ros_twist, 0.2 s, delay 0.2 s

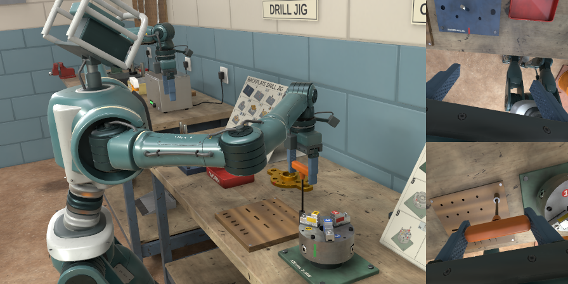R 517 -211 169, 0 0 -100, 15 -99 -1, 83. L 269 318 312, 0 0 -100, 0 -100 0, 110. Base. Camera 48 -1234 628, 22 93 -31, 97 -25 -7

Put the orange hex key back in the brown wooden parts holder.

right_twist: {linear: {x: -0.001, y: 0.001, z: -0.093}, angular: {x: 0.00, y: 0.00, z: 0.00}}
right_gripper: {position: 0.073}
left_twist: {linear: {x: 0.000, y: 0.000, z: 0.000}, angular: {x: 0.00, y: 0.00, z: 0.00}}
left_gripper: {position: 0.110}
cmd_vel: {linear: {x: 0.000, y: 0.000}, angular: {z: 0.00}}
